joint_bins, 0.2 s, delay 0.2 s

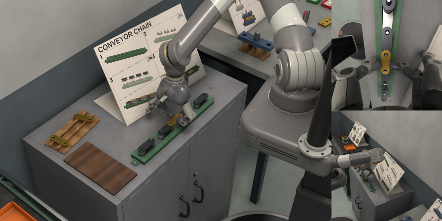R joints 53 67 72 134 115 -73 -76, 431 59 46, 0 -1 -100, 99 -14 0, 16, tips 0 -23 159, 30 95 177, 0 16 161, -30 95 176. Torso joints 884. Base. Camera -189 1139 1210, 38 -63 -67, -85 -52 0

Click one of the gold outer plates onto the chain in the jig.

128 128 128 128 128 128 128 40 128 126 128 128 128 128 128 131 128 128 128 128 128 128 128 128
